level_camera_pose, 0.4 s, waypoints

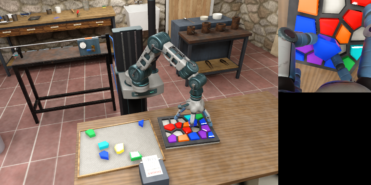R 264 831 942, -1 100 0, 34 0 94, 45, tips 0 -31 156, 98 0 156, 0 33 157, -97 0 156. Base. Camera 1729, -3 55 83, 100 5 0
R566708485499600500534500594045t500500500i500500500m500500500r500500500 B500500500

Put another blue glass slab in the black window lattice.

R572718488500600500528500596030t500519492m500468483
